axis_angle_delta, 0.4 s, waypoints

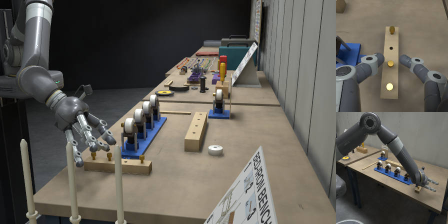R 667 -397 88, 76 10 -64, 13 -99 0, 28, tips 0 -27 176, 30 123 159, 0 24 178, -30 125 157. Base. Camera 1142 -1265 443, -30 92 -26, 95 31 -1

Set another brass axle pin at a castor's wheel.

position: 0.0 0.1 -1.6; rotation: -0.33 -0.06 -0.94 0.2; gripper: 2.6; thumb: 0.0 0.2 0.0; index: 0.0 0.3 -0.2; middle: 0.0 -0.2 0.0; ring: 0.0 0.0 0.1
base: 0.0 0.0 0.0
